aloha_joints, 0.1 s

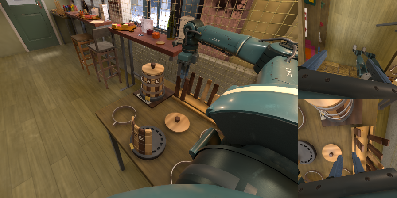R joints 91 85 -86 80 -91 94 -13, 394 -581 1080, 0 0 -100, 14 -99 0, 26. L joints -6 124 22 95 126 -100 17, 371 412 1297, 0 0 -100, 0 -100 0, 110. Torso joints 490. Base. Head -43 41. Camera 91 -57 1426, 55 -51 -66, -68 -73 0
[-0.097, 2.165, 0.387, 1.664, 2.194, -1.740, 0.296, 1.00, 1.581, 1.480, -1.509, 1.394, -1.581, 1.643, -0.227, 0.24, 0.490, 0.000, 0.000, 0.000, -0.750, 0.719]

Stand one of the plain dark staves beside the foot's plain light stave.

[-0.097, 2.163, 0.386, 1.665, 2.193, -1.739, 0.296, 1.00, 1.543, 1.441, -1.539, 1.205, -1.574, 1.574, -0.186, 0.24, 0.491, 0.000, 0.000, 0.000, -0.748, 0.720]
